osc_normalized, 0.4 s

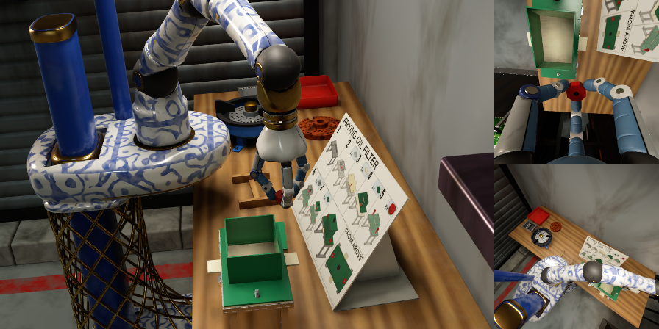R 317 -493 321, 1 2 -100, 91 -42 0, 26, tips 0 -21 146, 18 10 146, -18 9 146. Base. Camera 222 -1475 939, 3 87 -49, 100 -7 -6

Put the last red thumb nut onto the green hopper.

[-0.354, -0.276, -0.258, -0.001, -0.012, -0.087, 0.86, 0.000, 0.000, 0.000, 0.000, 0.000, 0.000, 0.006, -0.003, -0.003, 0.000, 0.000, 0.000]
